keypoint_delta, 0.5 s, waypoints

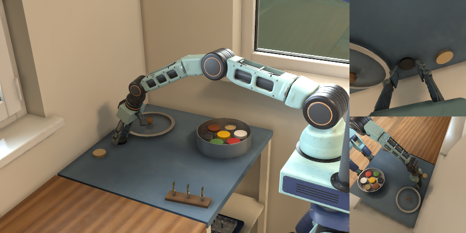R -266 963 1651, -38 89 26, -56 1 -83, 50. Base. Camera 990, -2 47 88, 100 5 0

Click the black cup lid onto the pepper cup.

R521455500488500487505500499
